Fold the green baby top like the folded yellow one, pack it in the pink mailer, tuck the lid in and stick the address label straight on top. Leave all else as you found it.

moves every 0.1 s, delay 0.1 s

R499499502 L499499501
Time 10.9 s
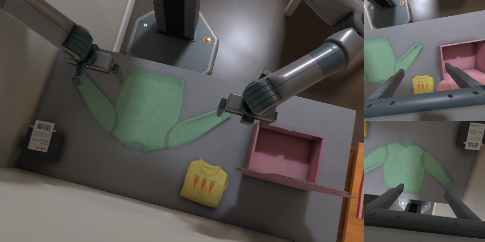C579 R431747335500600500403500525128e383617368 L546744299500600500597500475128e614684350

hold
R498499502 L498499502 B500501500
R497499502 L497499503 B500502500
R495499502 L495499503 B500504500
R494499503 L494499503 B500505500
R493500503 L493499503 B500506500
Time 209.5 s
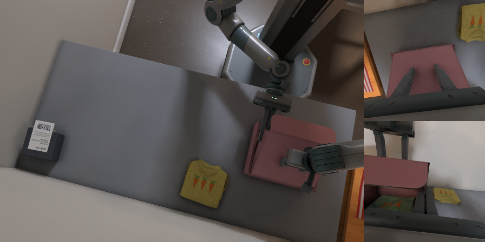C579 R571776284473513405404503528002e535771414 L595771262500600497403500526060e678702286

hold
hold
hold
L501498501
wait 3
R499499501500501499510 L501499501
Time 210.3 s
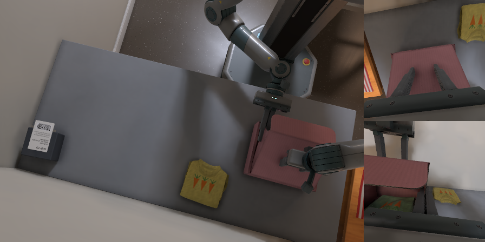C579 R571776284473513405404503527002e535771414 L595771262500600497403500526060e678702286

R498499501500501499514 L501500502
R498499501
R499499502499500500500 L501501503
R501498507
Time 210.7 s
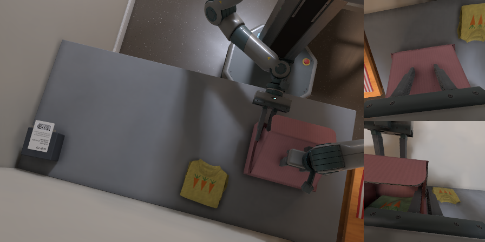C579 R570776284472513405404504528016e535771414 L595771262499600497403500525060e678702286

R503497513
R506496523
R509494530
R510495535
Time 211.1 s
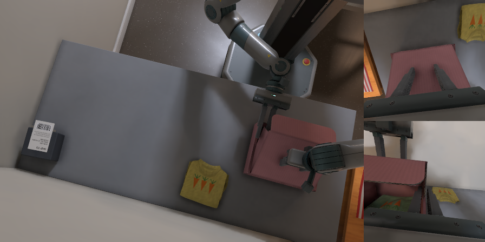C579 R571776287473512405404504528016e535771417 L595771262499600497403500525060e678703286

R510495535501500500500e500499524
R510497533505499500500e498499519
R510498530510499499500e498498513
R512500528515498498500e500500508
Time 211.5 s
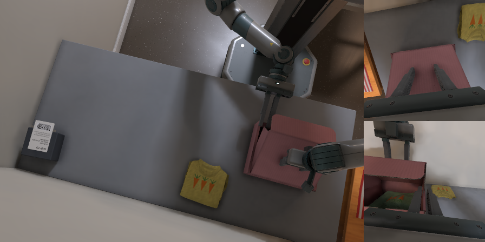C579 R574774299473514405404504528016e535771425 L595771262499600497403500525060e678703286

R514501526517498498503e502500503
R515501523517498498500 L501501501
R515500519517498497506
R517498514517498497500
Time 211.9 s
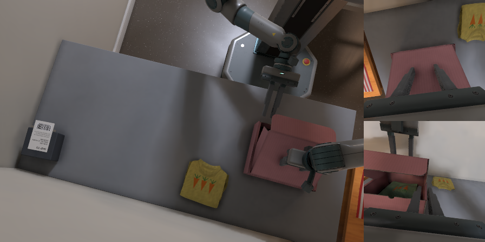C579 R578775307476531408403501526019e536771428 L595771262499600497403500525060e678703286

R520497510517499496509 L501502502
R526494507517500496500 L502503503
R530492504517500496507e542512461 L502504504
R533490502518500496500e547510455 L502505505
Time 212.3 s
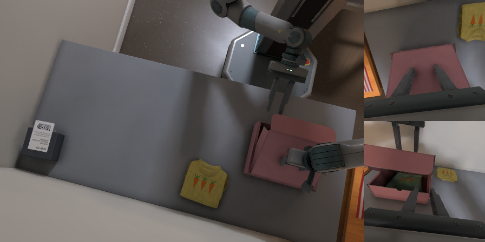C579 R584774311479550416403500525035e543774422 L595771263499600497403500525060e678703286

R533491500518500495509e549507452 L502506505
R531492499518500495500e551504454 L502506505
R528493498517500495500e554502462 L502506505
R523495497512500497500e548500475 L502506505
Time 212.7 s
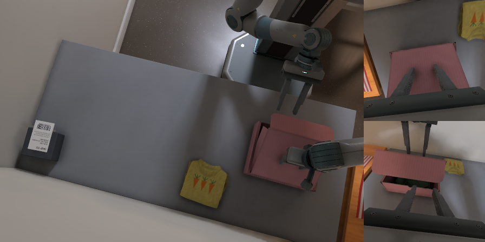C579 R595771311482567428403500525051e559776408 L596773264499600497403500525060e679704287

R518497496507500498505e540499487 L502507505
R514499494503500500500e530499494 L502507505
R512501492502500500500e526499496 L502507505
R510501489e524499496
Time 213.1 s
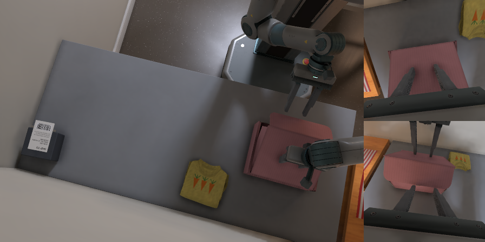C579 R602770310484575436403500524056e573777402 L596775265499600497403500526060e679705287

R508503488501500499505e521498496
R506503486501500499500e515498493 L501502502
R504504486
R502503489501500500500
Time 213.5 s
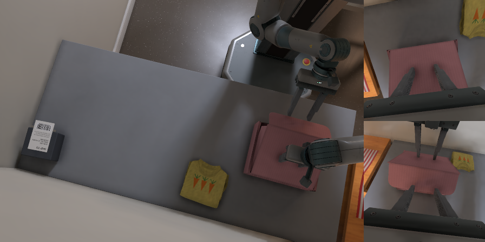C579 R605771306484576437403500524061e580776401 L596776266499600497403500525060e680706287

L501501501
hold
hold
hold
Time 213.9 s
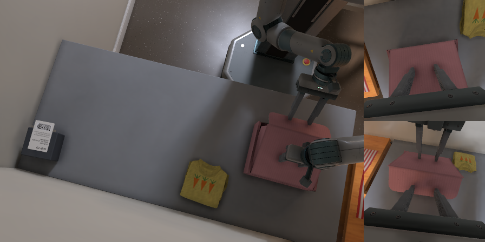C579 R605772303484577438403500524061e581776399 L596776266499600497403500526060e680706287

R500501499
R500503498
R499505496
R498506495
R498507495 L502501501
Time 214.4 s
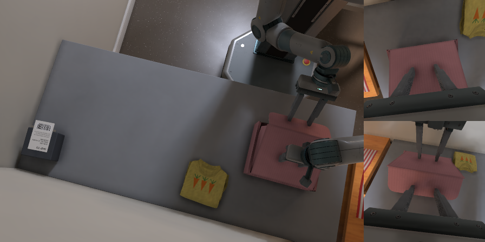C579 R605774302484577438403500524061e581776399 L596776266499600497403500525060e680706287

R498507494
R498508494
R498508493 L501501502
R498507492
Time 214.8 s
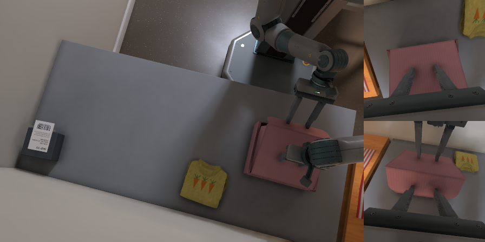C579 R605776300484577438403500525061e580776399 L597777266499600497403500525060e680706287

R498506492
R498505492 L501501502
R498505493
R498503493
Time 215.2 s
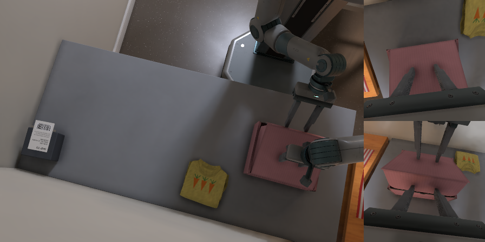C579 R604779297484577438403500525061e580776398 L597777266499600497403500525060e680706287

R498502494
hold
hold
hold
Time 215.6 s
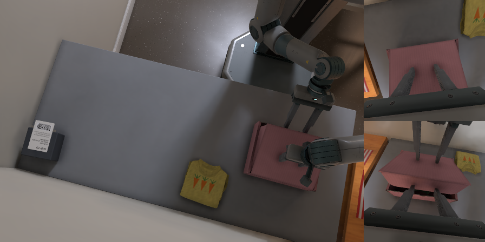C579 R603780295484577438403500525061e579776397 L597777266499600497403500525060e680707287

hold
R501501501 L501501502
R501504502 L501503502
R501507503 L501504503
R501509504 L501506504
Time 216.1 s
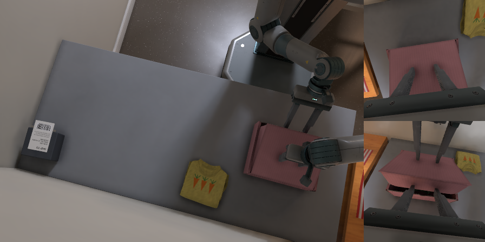C579 R604780295484577438403500525061e579776398 L597777267499600497403500525060e680707287

R501511503 L501506504
R500511503 L501507504
R500511503 L501506503
R500510503 L501506503
